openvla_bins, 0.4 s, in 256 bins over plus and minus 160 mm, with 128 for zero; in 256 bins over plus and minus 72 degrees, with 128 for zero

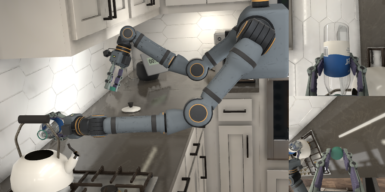R -138 -42 1881, -30 95 0, 61 19 77, 34. L -332 108 1593, -80 5 60, 21 96 20, 61. Camera 678, -8 -96 -25

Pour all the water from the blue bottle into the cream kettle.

128 128 128 128 128 128 48 127 122 125 137 128 126 122
